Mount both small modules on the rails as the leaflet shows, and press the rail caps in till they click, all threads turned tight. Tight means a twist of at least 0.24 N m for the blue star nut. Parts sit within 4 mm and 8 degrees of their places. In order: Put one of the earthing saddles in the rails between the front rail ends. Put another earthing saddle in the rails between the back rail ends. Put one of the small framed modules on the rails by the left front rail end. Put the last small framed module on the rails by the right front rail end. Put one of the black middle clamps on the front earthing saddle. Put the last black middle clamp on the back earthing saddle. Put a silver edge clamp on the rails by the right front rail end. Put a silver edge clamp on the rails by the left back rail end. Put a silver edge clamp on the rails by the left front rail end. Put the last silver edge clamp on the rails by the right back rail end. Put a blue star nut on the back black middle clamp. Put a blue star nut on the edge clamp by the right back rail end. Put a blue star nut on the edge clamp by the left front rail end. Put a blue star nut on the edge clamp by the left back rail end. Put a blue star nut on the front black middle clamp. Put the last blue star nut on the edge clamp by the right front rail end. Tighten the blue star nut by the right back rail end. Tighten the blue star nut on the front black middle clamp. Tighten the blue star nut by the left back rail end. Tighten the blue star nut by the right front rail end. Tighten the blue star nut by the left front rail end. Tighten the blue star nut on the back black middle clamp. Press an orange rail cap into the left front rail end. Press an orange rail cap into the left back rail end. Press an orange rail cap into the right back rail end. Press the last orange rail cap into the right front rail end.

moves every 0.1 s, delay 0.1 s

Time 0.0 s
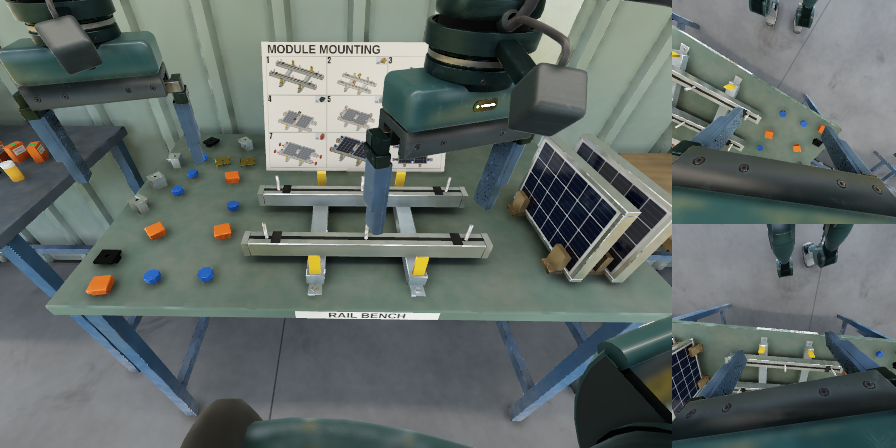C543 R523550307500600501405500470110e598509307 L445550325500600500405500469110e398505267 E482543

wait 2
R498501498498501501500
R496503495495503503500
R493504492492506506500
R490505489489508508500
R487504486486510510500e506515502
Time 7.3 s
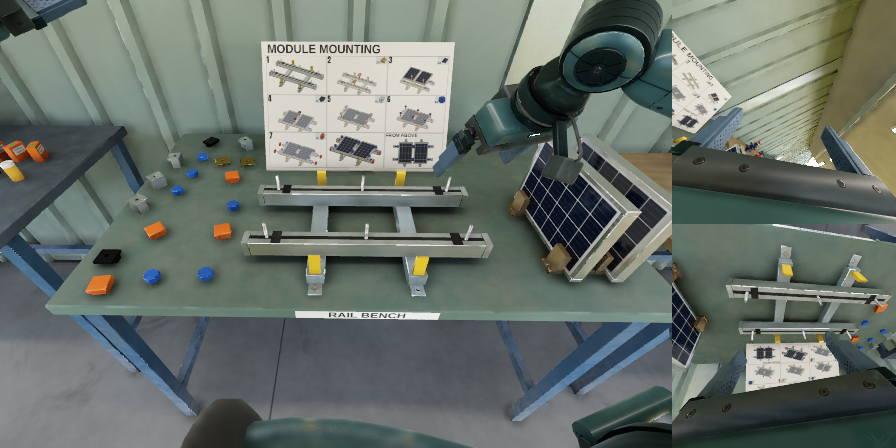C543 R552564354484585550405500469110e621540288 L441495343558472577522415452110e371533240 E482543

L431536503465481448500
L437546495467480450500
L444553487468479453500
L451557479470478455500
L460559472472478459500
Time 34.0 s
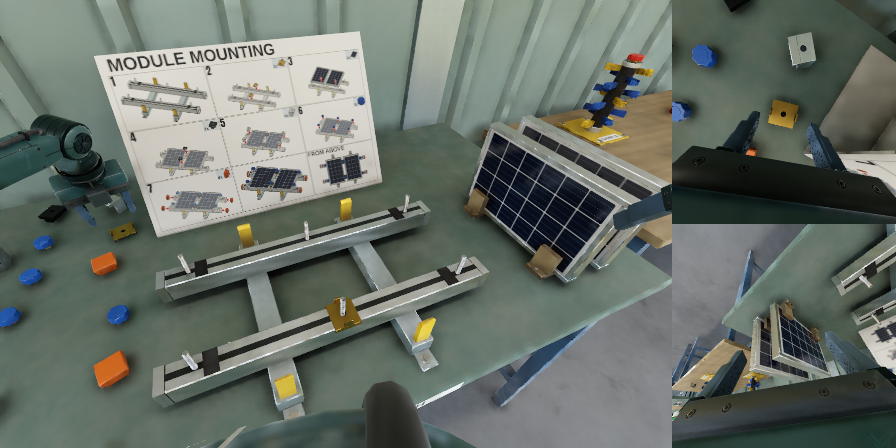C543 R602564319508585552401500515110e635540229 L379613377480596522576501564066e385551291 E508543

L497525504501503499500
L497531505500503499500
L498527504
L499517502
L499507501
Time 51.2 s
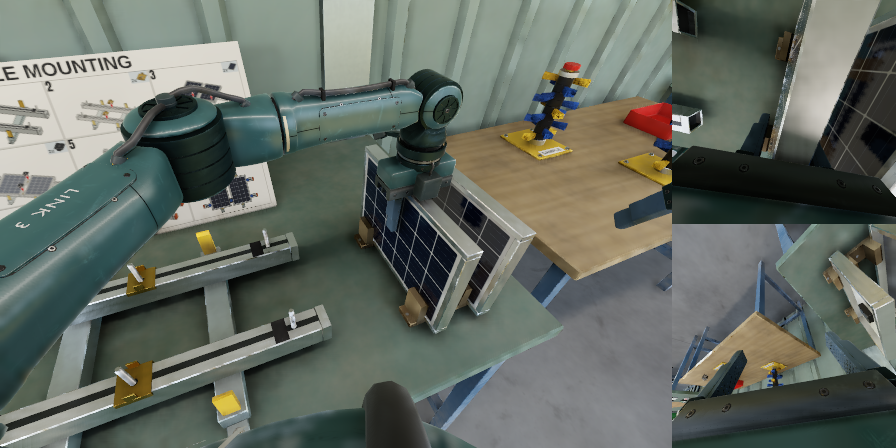C543 R602564319508585552401500515110e635540229 L531594350500600500593500538036e463539317 E508543

hold
hold
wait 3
L500486500
L500470500
L501449500
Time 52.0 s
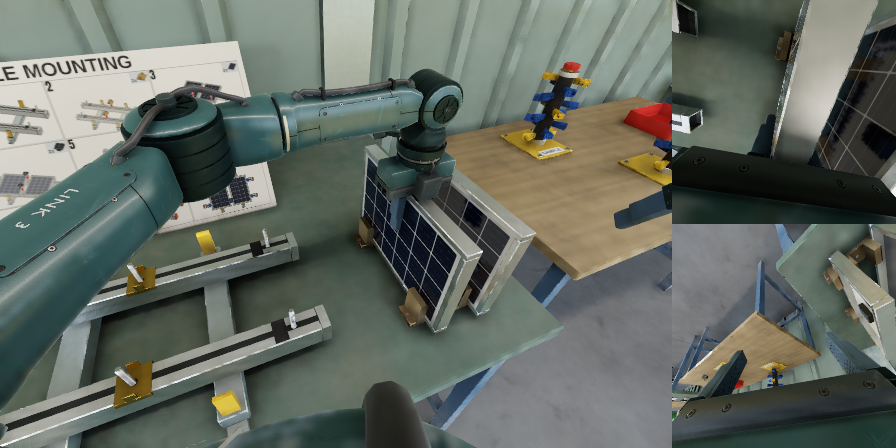C543 R602564319508585552401500515110e635540229 L531593349500600500593500538025e463539317 E508543

L500437498e505467496
L494437492501497500500e496466497
L487446485501492499500e482471499
L483463480500484498500e476482502
L483477480499477497500e475490503
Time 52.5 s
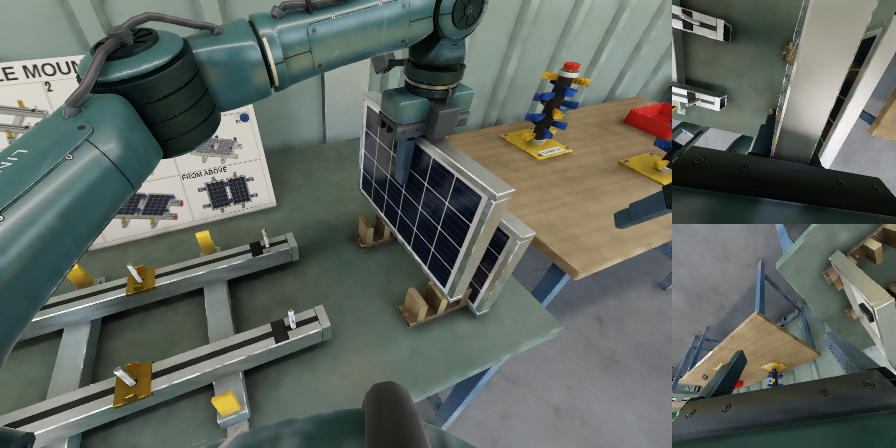C543 R602564319508585552401500515110e635540229 L528566346500600501591500542025e460525316 E508543

L485487482498473498500e474494501
L487489485498472497500e477495501
L488491486498473497500e480497501
L488492487498473497500e480496500
L488492487498473498500e481495499
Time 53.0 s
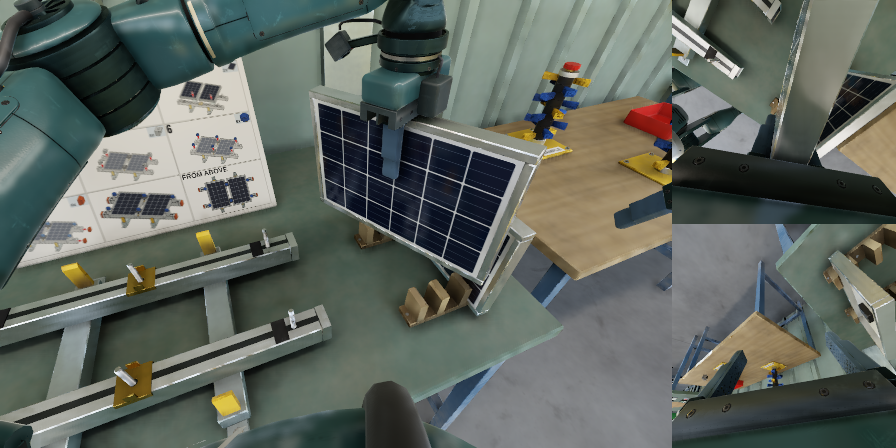C543 R602564319508585552401500515110e635540229 L521558337505600499562497579025e448522317 E508543

L488491488498472498500e481494498
L489491488497472497500e482496498
L489492489497473497500e482497498
L489492489497473498500e483495497
L489492490496473498500e483496497
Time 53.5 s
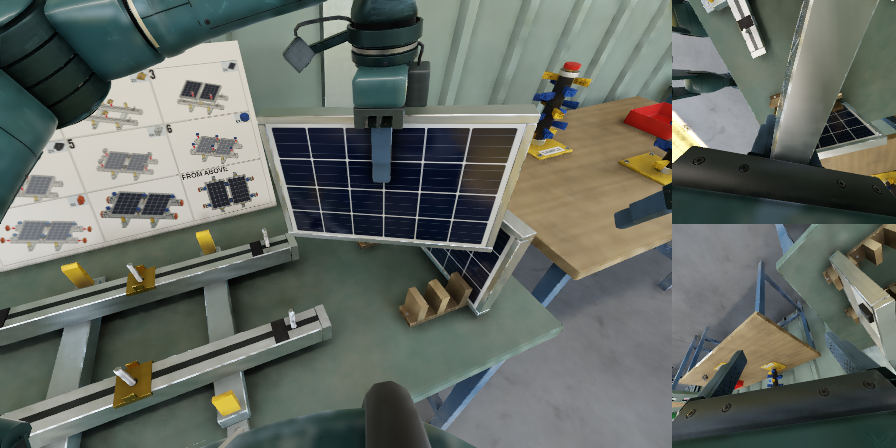C543 R602564319508585552401500515110e635540229 L515555331510599499515500599025e438519316 E508543

L488492490496473497500e482496496
L488492491496473497500e482496496
L487492491496473498500e482495495
L488492492495473498500e483493494
L487492493495473498500
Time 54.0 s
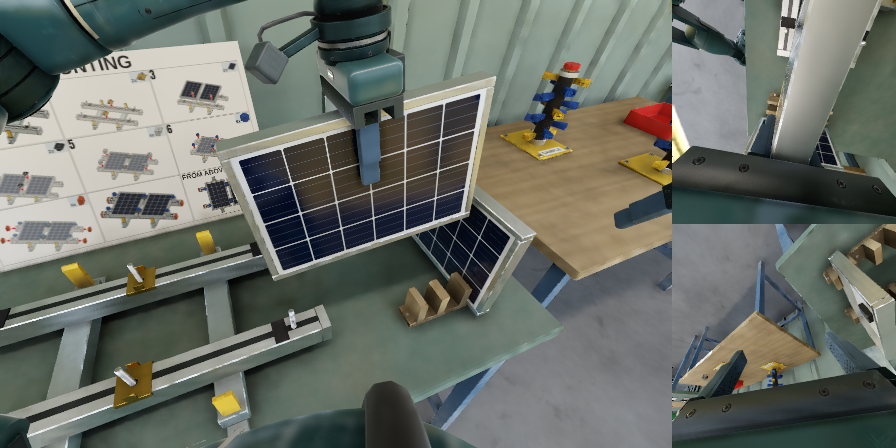C543 R602564319508585552401500515110e635540229 L509552326515599498466507594025e429518314 E508543

L485491495495473498500
L485492499494473498500
L486493504494473497500
L489497510494473497500
L492500514494474498500
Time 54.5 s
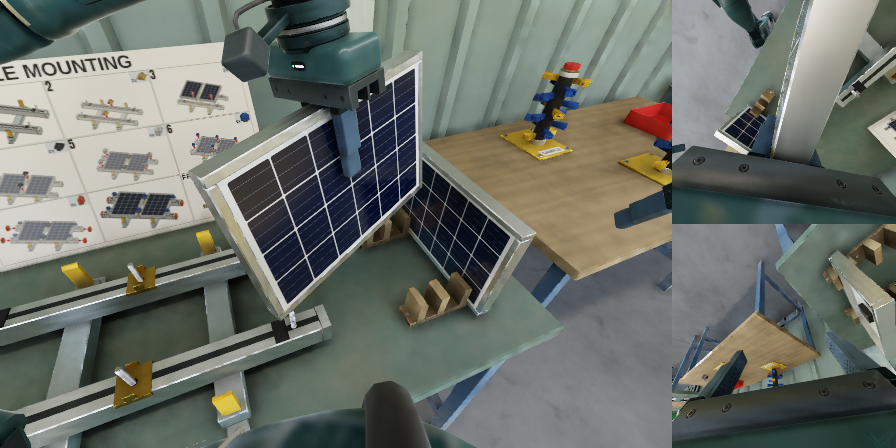C543 R602564319508585552401500515110e635540229 L501549325520598497426517564025e420516311 E508543

L496505517494474498500e496501499
L499510518494475498500e497503500
L501515515495479498500e498505501
L501516510495484498500e499507502
L501510505497491499500e499504501
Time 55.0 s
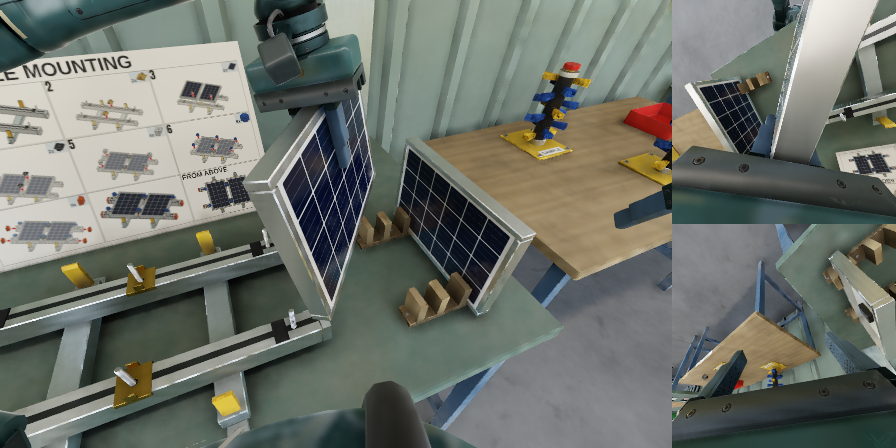C543 R602564319508585552401500515110e635540229 L500554333525597497406525522025e417518311 E508543

L500502501
hold
hold
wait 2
B500501502
B498505509
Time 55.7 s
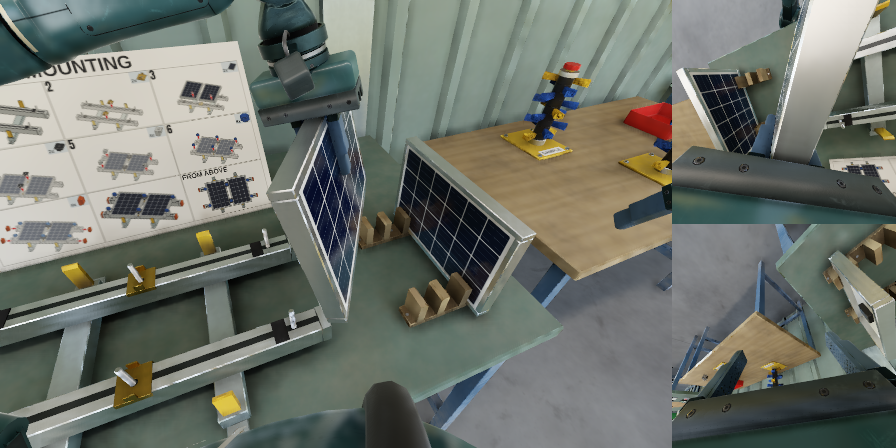C543 R602564319508585552401500515110e635540229 L500557335526596496405526514025e416519311 E508543

B496511518
B493518528
B491523537
B489528545
B488531551
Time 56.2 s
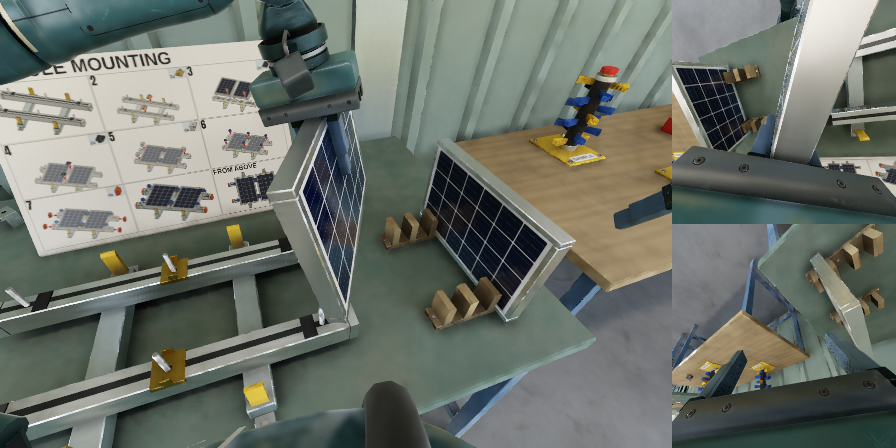C543 R602564319508585552401500514110e635540229 L500557335526597496405526514025e416519311 E508543

B486534556
B485535559
B485536560
B486536560
B486535558
